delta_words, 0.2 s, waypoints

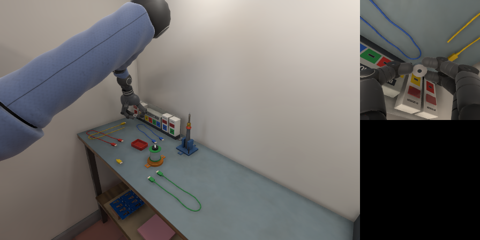R -256 506 1032, 10 96 28, -99 6 14, 18, tips 0 -24 158, 15 12 160, -15 20 160. Base. Camera 1354, 2 45 89, 100 -4 0

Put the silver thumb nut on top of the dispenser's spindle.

R right 13 up 15 near 30 tipaway 4 ccw 17 tipright 7 close 15t500507497i500495498m500495498 B500500500
